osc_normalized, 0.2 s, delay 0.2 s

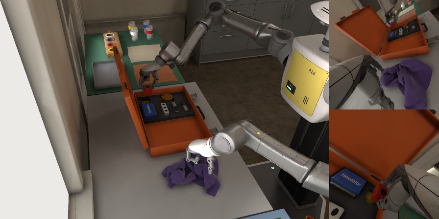R 719 -404 111, 9 0 -100, 99 -5 9, 24, tips 14 21 134, 17 75 135, 7 48 67, -11 46 61. L 641 180 133, -1 0 -100, -58 82 1, 63, tips 10 3 134, 17 -105 136, 7 -47 80, -11 -43 71. Base. Camera 943 821 938, -20 -76 -62, -97 25 0

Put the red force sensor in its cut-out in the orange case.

[0.004, 0.002, -0.061, 0.000, 0.000, 0.000, 0.82, 0.000, 0.000, 0.000, 0.000, 0.000, 0.000, 0.000, 0.000, 0.000, 0.000, 0.000, 0.000, -0.002, -0.003, 0.002, 0.000, 0.000, 0.000, -0.21, 0.000, 0.000, 0.000, 0.000, 0.000, 0.000, 0.000, 0.000, 0.000, 0.000, 0.000, 0.000, 0.000, 0.000, 0.000]
